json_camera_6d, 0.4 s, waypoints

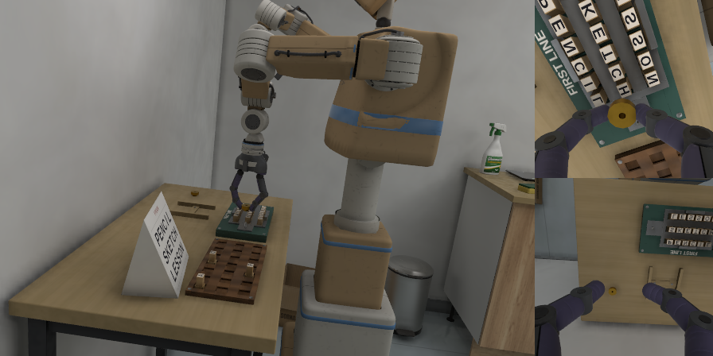R -51 -209 1441, -11 97 23, -7 22 -97, 36, tips 0 -27 146, 0 26 147. L -56 76 1249, -10 97 23, 90 19 -40, 19, tips 0 17 145, 0 -19 146. Base. Camera 443, 11 -97 -23
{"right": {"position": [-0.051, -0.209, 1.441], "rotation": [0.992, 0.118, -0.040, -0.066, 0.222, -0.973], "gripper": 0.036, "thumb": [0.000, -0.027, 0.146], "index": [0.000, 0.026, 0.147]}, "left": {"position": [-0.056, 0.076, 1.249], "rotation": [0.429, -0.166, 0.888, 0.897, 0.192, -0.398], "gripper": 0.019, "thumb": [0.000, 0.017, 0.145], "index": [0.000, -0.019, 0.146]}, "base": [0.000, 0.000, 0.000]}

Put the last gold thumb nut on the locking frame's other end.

{"right": {"position": [-0.051, -0.209, 1.441], "rotation": [0.992, 0.120, -0.040, -0.066, 0.223, -0.973], "gripper": 0.037, "thumb": [0.000, -0.027, 0.146], "index": [0.000, 0.026, 0.147]}, "left": {"position": [-0.056, 0.076, 1.249], "rotation": [0.433, -0.158, 0.887, 0.895, 0.192, -0.403], "gripper": 0.004, "thumb": [0.000, -0.011, 0.130], "index": [0.000, 0.026, 0.116]}, "base": [0.005, -0.003, 0.123]}
